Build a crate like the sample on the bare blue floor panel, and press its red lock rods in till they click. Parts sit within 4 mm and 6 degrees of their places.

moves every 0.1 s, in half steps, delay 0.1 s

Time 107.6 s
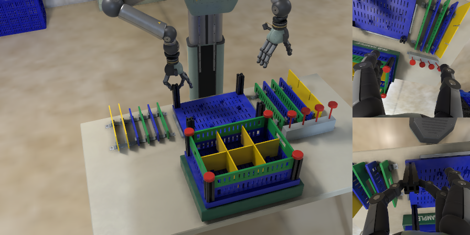C540 R481791649502600499596499527023t500478644i523578645m500519646r477578645e416682660 L595731612500600500590500545126t500576645i523426647m500426647r477426647e630639676

R502510502
R502508502
R500508502
R500508502
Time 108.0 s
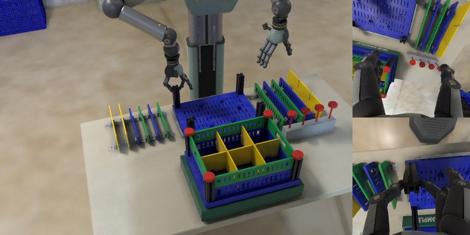C540 R481794649502600499596498527023t500478644i523578645m500519646r477578645e417684660 L595731612500600500590500545126t500576645i523426647m500426647r477426647e630639676

R502508502
R502508502
hold
hold
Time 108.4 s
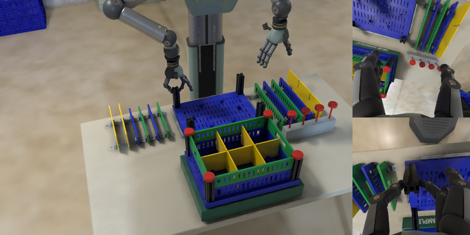C540 R481796649502600498596499527023t500478644i523578645m500519646r477578645e417684660 L595731612500600500590500545126t500576645i523426647m500426647r477426647e630639676

Rm500484494
Rt500504500m500491498
Rt500483506i500498501m500508503r500498501
R499502504t500460505i500497502m500536505r500497502
Rt500453501i500497502m500546503r500497502
Rt500459496
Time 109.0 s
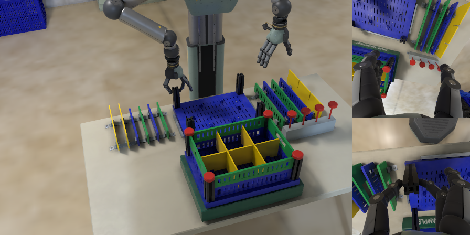C540 R481796649502600499596499527046t500465649i523577645m500529650r477577645e417685660 L595731612500600500590500545126t500576645i523426647m500426647r477426647e630639676

Rt500477495m500525495
R502498502t500488496i500499500m500514496r500499500
Rt500493497
hold
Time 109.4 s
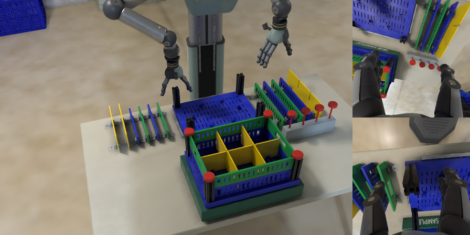C540 R481796649502600499596498527124t500428647i523574647m500570648r477575647e417685660 L595731612500600500590500545126t500576645i523426647m500426647r477426647e630639676

Rt500498499
hold
hold
hold
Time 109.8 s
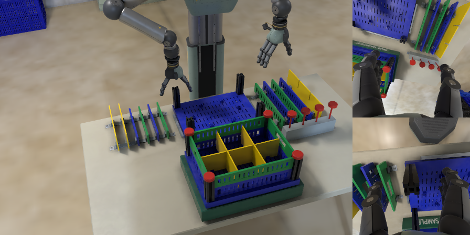C540 R481796649502600499596498527126t500425645i523574647m500574647r477574647e417685660 L595731612500600500590500545126t500576645i523426647m500426647r477426647e630639676

R500472502t500502500i500498500m500499500r500498500 L517512516500502500500t500498500i500502500m500502500r500502500
R494446499t500505500i500495500m500495500r500495500 L535526531500504500500t500495500i500505500m500505500r500505500
R470434488t500508500i500492500m500492500r500492500 L556542548500506500500t500492500i500508500m500508500r500508500
R439440478502500500500t500510500i500490500m500490499r500490500 L570554559500508502500t500490500i500510500m500510500r500510500
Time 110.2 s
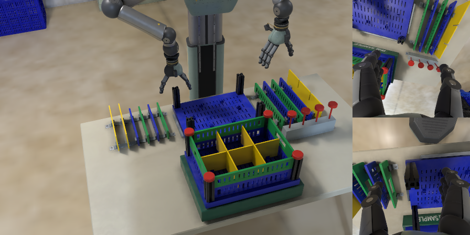C540 R479789648502600499596498527124t500428645i523570647m500570647r477570647e413680663 L600735616500600500590500543125t500572645i523430647m500430647r477430647e638641680

R407464465t500510500i500490500m500490499r500490500e444482564 L577560566500508502500t500490500i500511500m500511500r500511500
R389492456t500508500i500489500m500490500r500489500e448494565 L578564568500508500500t500491500i500511500m500511500r500511500e576550548
R381508452t500507500i500489500m500490500r500489500e458506557 L577564566500508500500t500493500i500511500m500511500r500511500e572554549
R379512450500500502500t500506500i500489500m500489500r500489500e468512549 L579564567500510500500t500494500i500511500m500511500r500511500e569560552
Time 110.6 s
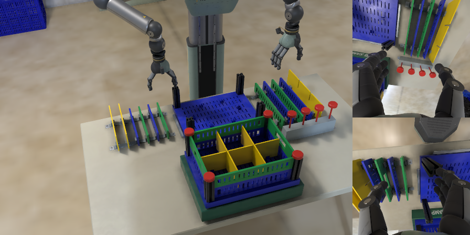C540 R462783641502600500596498527103t500438646i523559647m500559647r477559647e403678675 L615747628500600500592500538103t500562645i523441647m500441647r477441647e651648688

R381512452t500506500i500489500m500489500r500489500e476520538 L579564567500510500500t500494500i500511500m500511500r500511500e564564558
R383508454t500507499i500489500m500489500r500489500 L577566564500508500500t500493500i500511500m500511500r500511500e555560560
R381508454t500508499i500489500m500489500r500489500 L573574563500508500500t500492499i500511500m500511500r500511500e548566558
R381510452500500502500t500509499i500489500m500489500r500489500 L566582558500508500500t500491499i500512500m500512500r500512500e541574553
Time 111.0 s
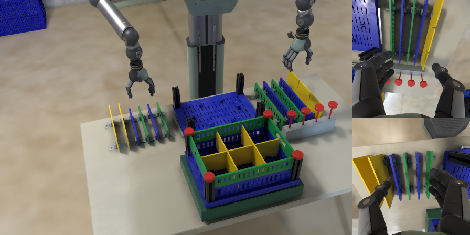C540 R432786628502600500596498527081t500446646i523544647m500545647r477544647e396681686 L634764643500600500595500531081t500555646i523456647m500456647r477456647e668665706

R385512453t500509500i500488500m500488500r500488500 L554592545500506500500t500490500i500512500m500512500r500512500e529572540
R387516453499500504500t500510500i500488500m500488500r500488500 L544602535500504500500t500490500i500512500m500512500r500512500e519574528
R400526460t500510500i500488500m500488500r500488500 L530598524t500490500i500512500m500512500r500512500e510564512
R419538468t500510500i500489500m500488500r500489500e522522463 L517586516500502500500t500490500i500511500m500511500r500511500e500546498
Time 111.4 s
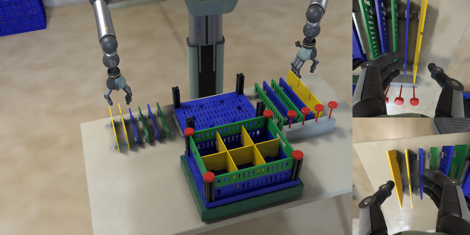C540 R407789618501600500596499527057t500456645i523531647m500531647r477531647e398683682 L646785653500600500596500527057t500544645i523470647m500470647r477470647e673681713

R454546483t500510500i500494500m500494500r500494500 L507568507t500490500i500506500m500506500r500506500
R486544497t500511500i500496500m500495500r500495500 L501548506t500489500i500504500m500504500r500504500
R499526504t500512500 L501524504t500488500
Rt500512500 L501506504498500500500t500488500
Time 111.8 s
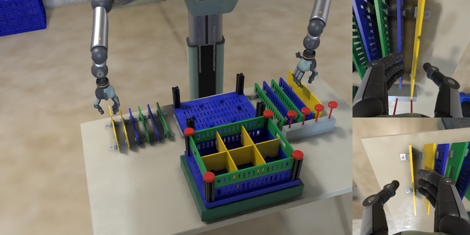C540 R398799614500600500596499527037t500467645i523522647m500522647r477522647e400687678 L647799654500600501596500527038t500533645i523478647m500478647r477478647e673685711

Rt500503499i500497499m500497499r500497499 Lt500490497i500506498m500506498r500506498
Rt500501500i500499500m500500499r500500499 L500498502t500499500i500500499m500500499r500500499
Rt500503500r500501500 Lt500498500i500499500m500499500r500499500
Rt500505499i500499500m500499500r500499500 Lt500499501
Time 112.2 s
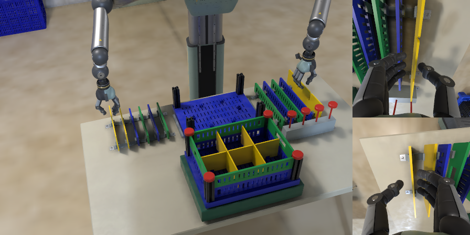C540 R399799615500600500596500527029t500473645i523520647m500520646r477520646e400687679 L648799654500600500596500527025t500524644i523482646m500482646r477482646e673686711

Rt500510497i500495498m500496499r500496499 L500498500
Rt500502500i500501500m500500501r500501500 L498498500
Ri500502500r500502500 L498498500
Ri500503501
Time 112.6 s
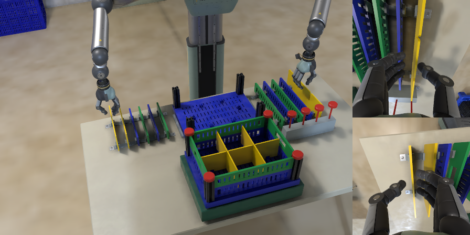C540 R399799615500600500596500527022t500479644i523519646m500519646r477519646e400687679 L647799654500600500596500526026t500523645i523479647m500479647r477479647e673685710

hold
hold
R506512499502500500500t500503500i500497500m500496499r500497500 L513500505
R510526500504500503500t500505500i500495500m500494500r500496500 L523502509500500502500
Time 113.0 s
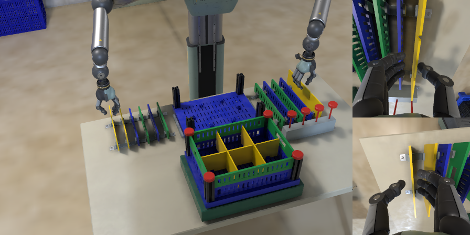C540 R399800614500600501596500527024t500478645i523521647m500520647r477521646e401688678 L648799654500600500596500527026t500523645i523479647m500479647r477479647e673686711

R508528502i500495500 L517502507
R502526502t500505500i500495500m500495500r500496500 L507500504
R500516502t500505500i500495500m500494500r500496500
Rt500505500i500495500m500494500r500496500
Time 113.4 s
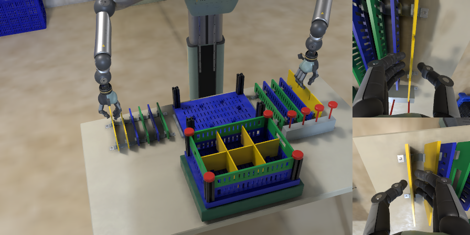C540 R400806614499600502596500527012t500484645i523515647m500513647r477516646e403690675 L650799654499600500596501527026t500523645i523479647m500479647r477479647e673686712

Rt500505500i500495500m500495500r500496500
Rt500505500i500495500m500494500r500496500
Rt500505500i500495500m500494500r500496500
Rt500500501i500494500m500499499r500496500
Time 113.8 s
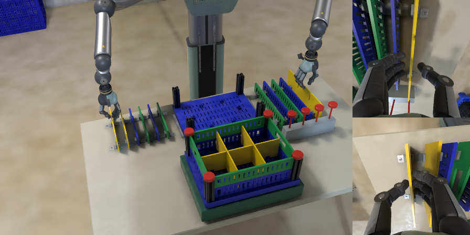C540 R400806614499600502596500527002t500488645i523509647m500508648r477511646e403690675 L650799655499600500596501527026t500523645i523479647m500479647r477479647e673686712

Rt500499500i500495500r500496500
Ri500499499r500496500
Ri500500499r500496500
Rt500507497i500496498m500498499r500499499
